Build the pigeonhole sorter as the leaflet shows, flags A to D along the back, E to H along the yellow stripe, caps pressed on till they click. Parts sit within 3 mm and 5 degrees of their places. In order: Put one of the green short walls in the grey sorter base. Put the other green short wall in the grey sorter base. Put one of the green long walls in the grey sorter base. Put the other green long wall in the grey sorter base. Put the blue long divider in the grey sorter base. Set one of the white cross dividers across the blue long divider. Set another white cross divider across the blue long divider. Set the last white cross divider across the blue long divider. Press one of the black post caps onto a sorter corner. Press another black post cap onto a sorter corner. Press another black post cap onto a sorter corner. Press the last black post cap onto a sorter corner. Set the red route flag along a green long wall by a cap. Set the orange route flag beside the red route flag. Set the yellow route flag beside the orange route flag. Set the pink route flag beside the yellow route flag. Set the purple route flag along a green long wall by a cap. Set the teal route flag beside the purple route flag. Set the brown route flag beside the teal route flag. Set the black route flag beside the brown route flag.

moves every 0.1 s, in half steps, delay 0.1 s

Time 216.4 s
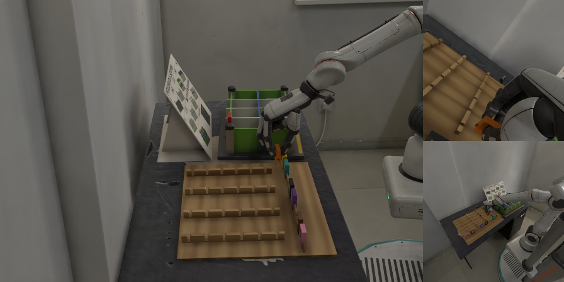C526 R548700652493600498400493499008t521552677i534581679m508582678r486561580l469560572e680604677

R479488606
R475490605
R472490605503502500500
R471490603
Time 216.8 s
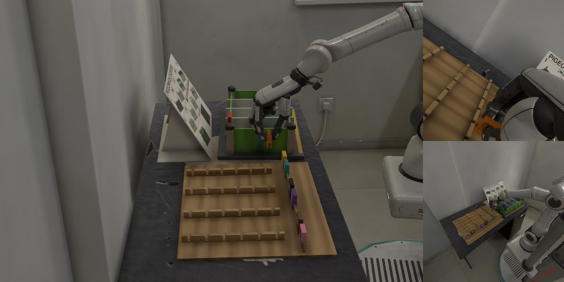C526 R542698674493600498400493500008t521552677i534581679m508582678r486561580l469560572e678604675

R468488603501502502500
R467490601501504502500
R465490597
R461490598
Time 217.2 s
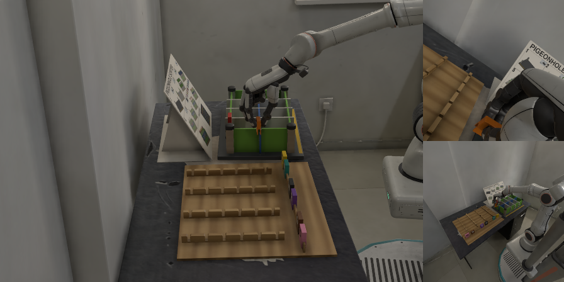C526 R535696696493600498400493502008t521552677i534581679m508582678r486561580l469560572e668604677

R460490597
R457490596503502503500t501514495i498492497
R454488593
R453490592501504502500
